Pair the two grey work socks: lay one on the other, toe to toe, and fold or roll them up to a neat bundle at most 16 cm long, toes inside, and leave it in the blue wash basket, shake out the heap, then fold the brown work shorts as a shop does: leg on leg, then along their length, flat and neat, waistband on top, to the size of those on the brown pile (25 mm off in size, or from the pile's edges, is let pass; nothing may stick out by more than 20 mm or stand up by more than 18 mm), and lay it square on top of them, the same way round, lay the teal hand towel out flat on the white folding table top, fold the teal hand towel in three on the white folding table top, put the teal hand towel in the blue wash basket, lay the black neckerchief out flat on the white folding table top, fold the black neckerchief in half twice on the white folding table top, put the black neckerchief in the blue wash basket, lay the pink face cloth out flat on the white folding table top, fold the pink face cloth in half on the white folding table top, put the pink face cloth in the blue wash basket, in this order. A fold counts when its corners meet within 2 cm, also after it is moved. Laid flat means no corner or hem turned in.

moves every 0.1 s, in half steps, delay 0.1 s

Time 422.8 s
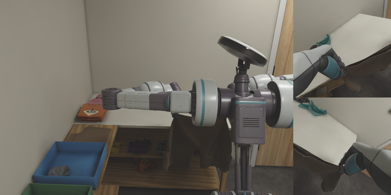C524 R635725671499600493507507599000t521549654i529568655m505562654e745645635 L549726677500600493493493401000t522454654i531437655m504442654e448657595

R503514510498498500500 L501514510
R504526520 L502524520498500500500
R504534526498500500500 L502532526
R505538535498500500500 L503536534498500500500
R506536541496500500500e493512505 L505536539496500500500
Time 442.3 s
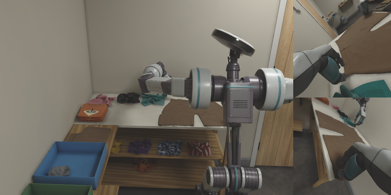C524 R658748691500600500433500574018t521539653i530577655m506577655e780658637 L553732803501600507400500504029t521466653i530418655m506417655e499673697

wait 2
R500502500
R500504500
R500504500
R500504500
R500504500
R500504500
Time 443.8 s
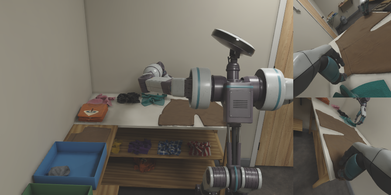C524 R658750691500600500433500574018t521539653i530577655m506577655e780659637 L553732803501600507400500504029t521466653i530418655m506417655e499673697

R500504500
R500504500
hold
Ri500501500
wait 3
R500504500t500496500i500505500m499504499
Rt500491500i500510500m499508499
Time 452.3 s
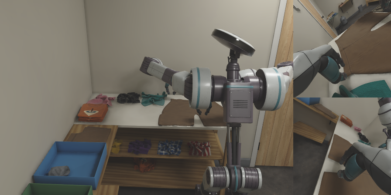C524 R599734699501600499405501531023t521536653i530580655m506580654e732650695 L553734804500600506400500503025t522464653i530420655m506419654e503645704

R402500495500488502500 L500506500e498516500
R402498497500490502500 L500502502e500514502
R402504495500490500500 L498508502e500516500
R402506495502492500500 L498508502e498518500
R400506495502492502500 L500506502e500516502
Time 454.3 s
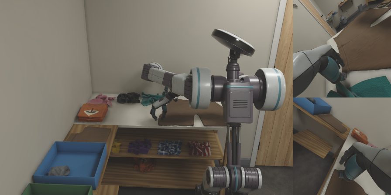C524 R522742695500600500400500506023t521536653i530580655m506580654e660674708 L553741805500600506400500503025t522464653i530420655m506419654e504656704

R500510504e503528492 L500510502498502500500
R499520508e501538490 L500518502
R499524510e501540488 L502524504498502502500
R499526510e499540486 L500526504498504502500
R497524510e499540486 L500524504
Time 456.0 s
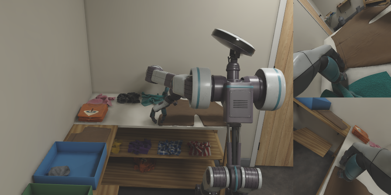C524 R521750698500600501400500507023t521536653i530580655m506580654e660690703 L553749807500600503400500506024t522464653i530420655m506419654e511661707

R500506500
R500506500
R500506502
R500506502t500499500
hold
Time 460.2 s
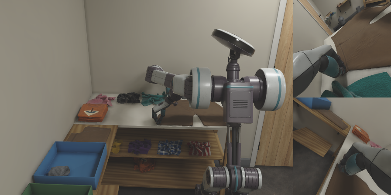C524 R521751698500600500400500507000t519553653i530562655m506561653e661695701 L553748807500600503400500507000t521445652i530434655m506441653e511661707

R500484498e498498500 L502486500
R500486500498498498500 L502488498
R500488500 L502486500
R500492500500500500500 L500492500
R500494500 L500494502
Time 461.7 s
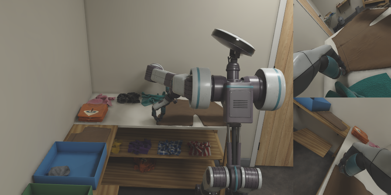C524 R521747698500600500400500507000t520552652i530565654m506563655e660693701 L553745807500600503400499507000t520449653i530435655m505437654e510659707

Rt501494501i501506501m500507500 L502500498t501506500i500494500m500493501
R504500500t501484501i500510500m500516501 L504500498t500516500i500485500m500487501
R506500501t501480500i501518500m500514499 L506502499502500500500t500519501i501482501m501486500
R508500501t500486500i500515500m500513500 L508502499i500487500m501486500
R510502499 L510502497m500491500
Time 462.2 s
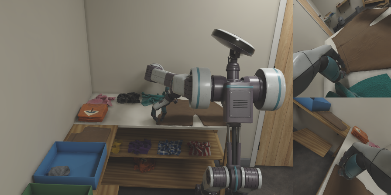C524 R522746698500600500400500507023t521535653i531579655m506578654e662693702 L554745807499600504400499507023t520465653i531419655m506423654e510659707

R510502499i499503500 L510500495500500498500t501502500
R510502501 L510500497
R508500501t501501500i499499499 L508502499t501500500i499500500
L508502499
R504500500 L504502498
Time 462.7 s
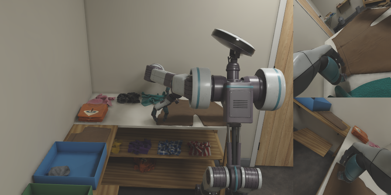C524 R525747698500600500400500507031t521532653i530584654m506584655e664694702 L556745806500600504400500507032t521468653i530416655m506416654e509659706

hold
hold
hold
R500508500500500502500 L502506498498498498500
R502516502500500504500 L502514498496498498500
R504520502500500504500 L502518498496500498500
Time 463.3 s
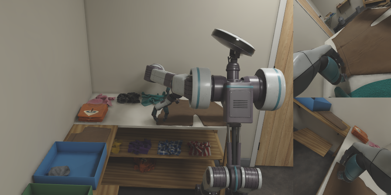C524 R525748698500600500400500507031t522533653i530584654m506584655e665695701 L557746805501600503400501506032t521468653i529416655m506416654e510660706

R504516502500500504500 L504516500496500498500
R504510502 L502510500498500498500
hold
R500500500
hold
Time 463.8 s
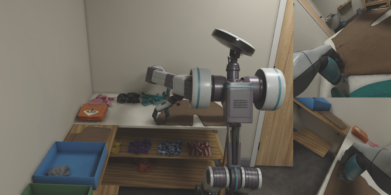C524 R526750699497600500400497507031t522533653i530584654m506584655e666697700 L557748805503600501400503507032t521468653i529416655m506416654e511662707

R500502500
R500504500 L502504500
R500506500 L500508500
R500508500 L500510500
R500508500 L500510500t500499500i501500500
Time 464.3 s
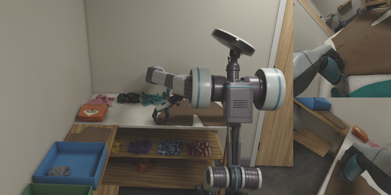C524 R526751698497600500400497507030t521533653i530584654m506584655e666697700 L558749805503600502400503507032t521468653i529416655m506416654e512663707

Rt500499501
hold
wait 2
Rt501502500m500498500 Lt500498500i500502500m500501500
Rt501505500i500497501m500495500 Lt500495500i500505500m500505500
Rt501506500m500495500
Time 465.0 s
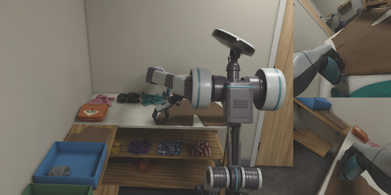C524 R526751698498600500400498507028t521534654i530583654m506582655e666697700 L558749805503600502400503506029t521467653i530418655m506418654e512663707

Ri500496500m500494500 Lt500495500i500506500m500505500
Rt501506500i500493500m500494500 Lt500495500i500506500m500505500
Rt500506500m500494500 Lt500495500i500506500m500505500
R498508502t500502500i500494500m500494500 L496512500t500495500i500501500m500505500
Ri500493499m500494499 Lt500495500i500500499m500505500
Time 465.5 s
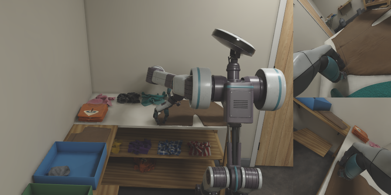C524 R526751698498600500400498507015t521538654i530575655m506573655e666697700 L558749805503600502400503507016t522460654i530423655m506426655e512663707

Rt501500499i500493499m500494499 Lt500495500m500505500
Ri500494499m500494499 Lt500494500m500506500
Ri500495500m500495500 Lt500494499m500506499
Ri500495500m500495500 Lt500493499m500501499
Ri500495500m500495500 L498510502t500493499i500499500
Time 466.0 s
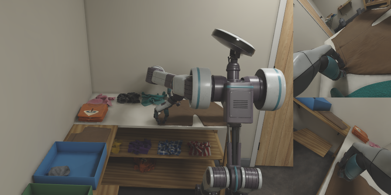C524 R525751698498600500400498507009t521537653i530567655m505566655e666697700 L558749805503600502400503507007t522454654i530423654m505431655e512663707

Ri500494500m500495500
Rt501507499i500496499m500498499 L498510500t500494499
Rt502520495i500489495m501494497 Lt500494499i500499500
Rt504532489i499482492m501491495
Rt504531488i499482491m501490495 Lt500493498i500502500
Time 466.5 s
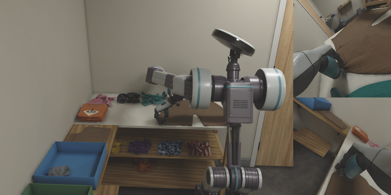C524 R525751698497600500400497507000t521544652i530560653m506560653e666697700 L558749805503600502400503507005t522451654i530422654m505429654e512663707

R500508502t504530488 Lt501481493i500510497m501506497
Ri498482491m501491495 Lt503470487i499518494m501510496
Rt505530488i499481491 Lt503469485i499519493m501511495
Rm501490495
R500508502i498481491 L498512502i500517494
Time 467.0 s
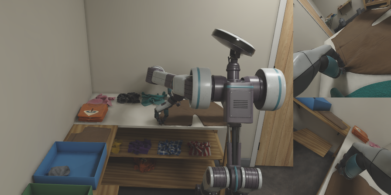C524 R525751698497600500400497507000t521545652i530559653m505559653e666697700 L558749805503600502400503507000t522446652i529425653m506429654e512663707

Rt505530488i498480491
Rm502492496 L498510500
Rt505531487
Rt505532487
L498512500
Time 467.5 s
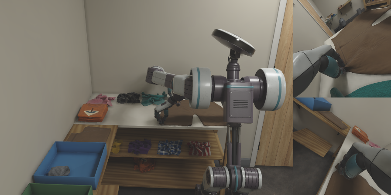C524 R525751698497600500400497507000t520545653i530558653m505558653e666697700 L558749805503600502400503506000t522446652i530425653m506429654e512663707

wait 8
R504500502500500502500 L500506500500500502500
R508488503500500504500 L502498500
R512472501499500506500 L506488501502500504500
R516456499499500508500 L510476499503500506500
R520444498501500510500 L512464499503500508500
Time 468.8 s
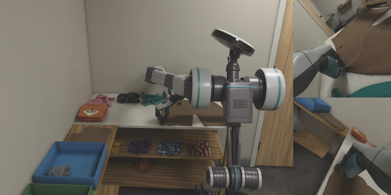C524 R527746699493600500400493506000t520545653i530558653m505557653e670697700 L559747805500600503400500506000t523446652i530425653m506430654e510661706

R522438498501500512500 L512458497503500508500
R522436498501500512500 L512458499503502506500
R522438500501500512500e540484506 L512460499503502506500e490462499
R520444500499500510500e536484505 L510464501503500506500
R518450500499500510500e530486503 L510468499503500506500
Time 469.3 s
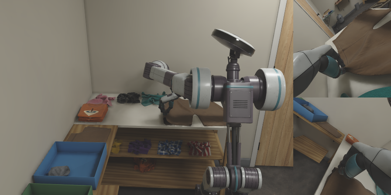C524 R533730698483599501402483507000t520545653i530558653m505557653e680694701 L562736805494600506400493507000t523446652i530425653m506430654e507651706

R512460497499500508500 L508476499502500504500
R508474499 L504484498502500502500
R504488500500500502500 L502492500
hold
hold
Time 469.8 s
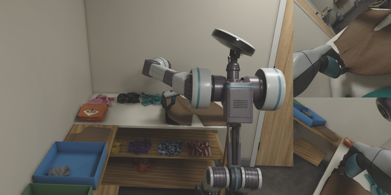C524 R534724698479598501402479507000t520545653i530558653m505557653e683692701 L563732805492599508401491507000t523446652i530425653m506430654e506649706

hold
hold
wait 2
R508490499500500502500 L504494500500500502500
R520476498500500504500 L510486499502500504500
R536460497499500508500 L522474498503502508500
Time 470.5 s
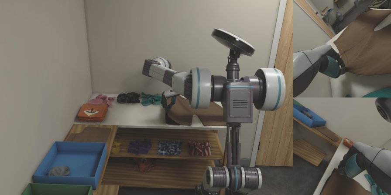C524 R536721698478598501403478506000t520545653i530558653m505557653e686692701 L564731805491599508401490507000t523446652i530425653m506430654e506647706

R549450494501500510500 L528466497505502510500
R559442493501500512500 L536460497507502511500
R569440494501500514500 L541462496507500513500e512456505
R573444494501500516500 L545464496507500513500e519454510
R577450495501500514500 L547468496507502513500e523456510
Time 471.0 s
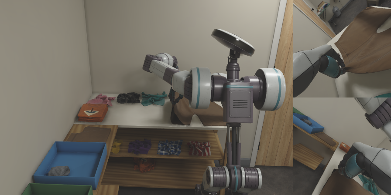C524 R551707697467594503406467506000t520546653i530558653m505557653e704690698 L572722804481597513402480507000t523446652i530425653m506430654e509638707

R581458493499500512500 L549474496507502513500
R583464495499500512500e596488462 L549474496507502513500
R587468494499500512500e598486455 L551478494507502513500
R591470494501500512500e601486447 L553480495507502513500
R593474494499500510500 L555482495507502515500
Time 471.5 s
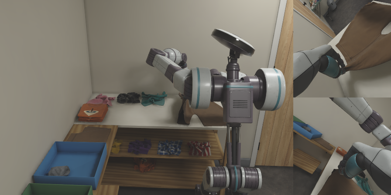C524 R572697695456590503410456506000t520546653i530558653m505557653e729688687 L585716804470593520405468507000t523446652i530425653m506430654e516629710

R595480494499500510500 L555486493507504515500
R593488494499500510500 L557490495509504513500
R593496494499500510500 L555496495509502513500e547472512
R593502494501498510500 L555502495507502513500e553474513
R593506494501498512500e587490403 L555502495507504513500
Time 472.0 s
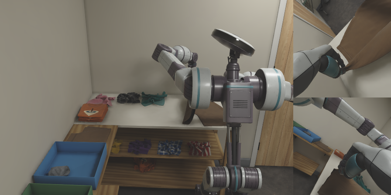C524 R596694693448585504415448506000t520546653i530558653m505557653e754685667 L598713803460588527410457506000t523446652i530425653m506430654e528622713

R593514494499500512500 L555508493507504515500
R591514494499500510500 L554502497509504515500
R585522491499500510500 L549514492507504513500
R573520496501500508500 L543512496505504510500
R554518499499500506500 L532508499503502508500
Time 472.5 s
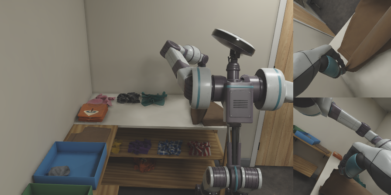C524 R618697692440580505420440506000t520546653i530558653m505557653e771685641 L611715801451581533416446506000t523446652i530425653m506430654e542619716

R536514497500498504500 L520508498503502506500
R518508498 L510504499
hold
hold
hold
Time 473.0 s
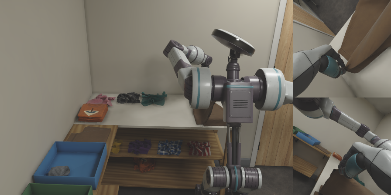C524 R623699691438579504421438505000t520546653i530558653m505557653e773686635 L614716801449579534418444506000t523446652i530425653m506430654e545619716

hold
R502500500
hold
hold
hold
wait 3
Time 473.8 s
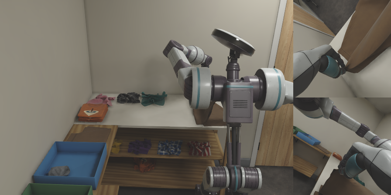C524 R623699691439579504421438505000t520546653i530558653m505557653e773686635 L614716801449579534418444506000t523446652i530425653m506430654e545619716

R508504499500500502500 L504502500
R520510500e512496477 L510506501502500502500
R534520499500502504500e515498461 L518510500501500506500
R544526498499500506500e519502449 L526512500503502508500
R554536497499500508500 L530518501503502508500
R558540497501500508500 L530522501503502508500
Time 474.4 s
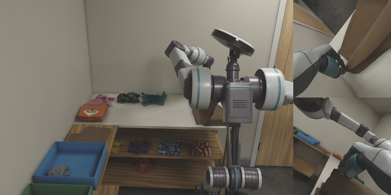C524 R631703691436577504424436506000t520546653i530558653m505557653e777686624 L618718801446576536420440506000t523446652i530425653m506430654e552620717

R556546497501500508500 L530526501503502510500e532532507
R552546499499500508500 L530526501505502510500e525542508
R548548498499500506500 L528528502505502510500e527546508
R546550498499500506500 L526530502505502510500e526546506
R544552498499500506500 L526528502503502508500e528546506
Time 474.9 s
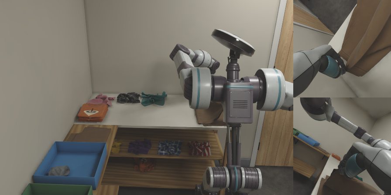C524 R644715690431572505428430505000t520546653i530558653m505557653e779688610 L625725802440570539425433505000t523446652i530425653m506430654e559630720

R541556496499502506500 L524534500501500508500
R538556497499502506500 L524534502501500506500
R536560499499502506500 L524534502501500506500
R534562499501502506500e485540465 L520542500499500506500
R530564499502502504500e478554458 L520542502499500506500
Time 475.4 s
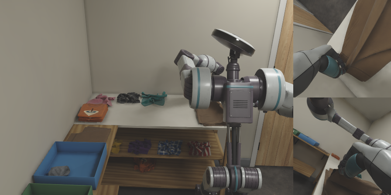C524 R654729690426567506433426506000t520546653i530558653m505558653e778694602 L631733802436566539430429504000t523446653i530425653m506430653e569639720

R526560496500502504500e479548464 L518540502499500506500
R520554498500502504500e480542472 L516534501
R516540499500502502500e482534478 L510526501500500504500
R510528499e485528483 L506518503
R504514498500502500500 L504508502
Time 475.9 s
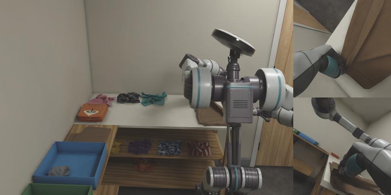C524 R660742690424564508436423507000t520546653i530558653m505558653e773705594 L635742802433563538433426505000t523446653i530425653m506431653e577645720

R500506498
L500498500
R500500500
hold
hold
